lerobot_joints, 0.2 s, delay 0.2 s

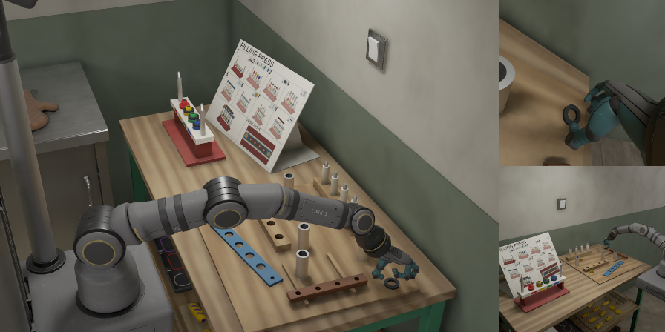R joints 16 68 14 47 -36 32 34, 708 -132 27, 0 0 -100, 91 -42 0, 30, tips 13 10 91, 13 69 91, 5 36 62. Torso joints 582. Base. Camera -25 -1082 1085, 30 79 -54, 93 -36 0
{"j1.pos": 16.4, "j2.pos": 68.3, "j3.pos": 13.8, "j4.pos": 46.8, "j5.pos": -35.6, "j6.pos": 32.3, "j7.pos": 34.4, "grip.pos": 37, "thumb_x.pos": 13.0, "thumb_y.pos": 10.0, "thumb_z.pos": 91.3, "index_x.pos": 12.8, "index_y.pos": 68.9, "index_z.pos": 90.9, "middle_x.pos": 5.3, "middle_y.pos": 36.4, "middle_z.pos": 62.1, "t1.pos": 581.7, "forward.pos": 0.0, "left.pos": 0.0, "turn_left.pos": 0.0}

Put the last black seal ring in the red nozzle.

{"j1.pos": 16.2, "j2.pos": 68.2, "j3.pos": 13.4, "j4.pos": 47.5, "j5.pos": -35.7, "j6.pos": 31.7, "j7.pos": 34.9, "grip.pos": 37, "thumb_x.pos": 13.4, "thumb_y.pos": 9.7, "thumb_z.pos": 91.2, "index_x.pos": 12.7, "index_y.pos": 68.9, "index_z.pos": 90.9, "middle_x.pos": 5.3, "middle_y.pos": 36.4, "middle_z.pos": 62.2, "t1.pos": 581.7, "forward.pos": -0.1, "left.pos": 0.0, "turn_left.pos": 0.0}
